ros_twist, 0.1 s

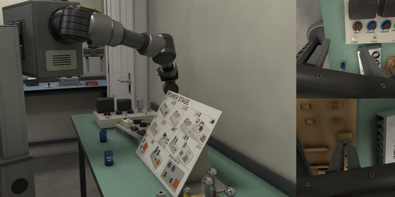R 601 -161 33, 0 0 -100, -98 18 0, 8. L 438 271 312, 0 0 -100, 82 -57 0, 60. Base. Camera -441 -1248 490, 63 76 -19, 77 -64 -1

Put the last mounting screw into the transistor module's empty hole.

right_twist: {linear: {x: -0.021, y: 0.027, z: 0.156}, angular: {x: 0.00, y: 0.00, z: 0.00}}
right_gripper: {position: 0.000}
left_twist: {linear: {x: 0.000, y: 0.000, z: 0.000}, angular: {x: 0.00, y: 0.00, z: 0.00}}
left_gripper: {position: 0.060}
cmd_vel: {linear: {x: 0.000, y: 0.000}, angular: {z: 0.00}}
